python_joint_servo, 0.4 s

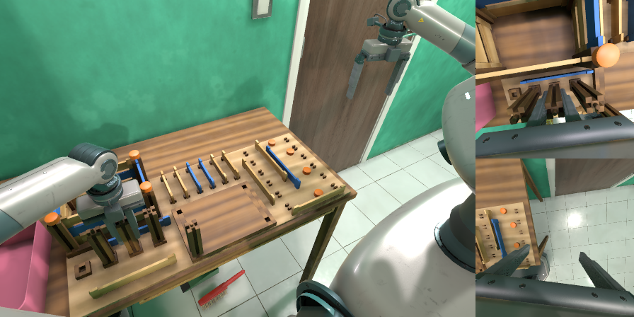R joints 106 72 -81 102 -80 112 -126, 506 -498 264, 0 0 -100, -37 -93 0, 128. L joints 112 57 -119 116 96 -75 50, 532 330 83, 0 0 -100, -10 -99 0, 30. Torso joints 628. Camera 61 303 713, 62 -40 -68, -54 -84 1
right.servo_j([1.845, 1.259, -1.413, 1.784, -1.389, 1.959, -2.198])
right.gripper.move(0.128)
left.servo_j([1.954, 0.989, -2.083, 2.024, 1.679, -1.309, 0.867])
left.gripper.move(0.030)
torso.move(0.628)

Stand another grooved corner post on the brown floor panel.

right.servo_j([1.845, 1.260, -1.413, 1.785, -1.389, 1.958, -2.199])
left.servo_j([2.049, 0.989, -2.048, 2.013, 1.773, -1.399, 0.844])
left.gripper.move(0.020)
